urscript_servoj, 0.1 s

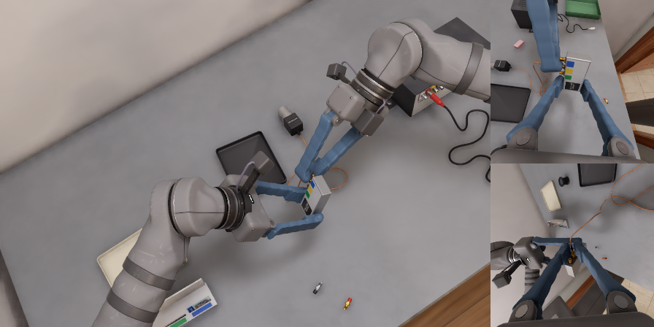R joints 64 34 -63 87 -94 87 13, 531 -18 174, -20 75 -63, -1 -65 -76, 7. L joints 46 36 -50 107 -117 82 120, 490 8 140, 0 -74 -67, -100 0 -1, 37. Camera 113 148 967, 52 -8 -85, -37 -92 -14
servoj([1.1098, 0.5914, -1.0946, 1.5241, -1.6457, 1.5252, 0.2280]) # right
rq_move(240) # right
servoj([0.8088, 0.6225, -0.8662, 1.8759, -2.0431, 1.4376, 2.0863]) # left
rq_move(180) # left

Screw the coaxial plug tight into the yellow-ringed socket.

servoj([1.1840, 0.5705, -1.1570, 1.5284, -1.7151, 1.5748, 0.2984]) # right
rq_move(245) # right
servoj([0.8995, 0.6160, -0.9357, 1.8894, -2.1201, 1.5223, 2.1445]) # left
rq_move(213) # left
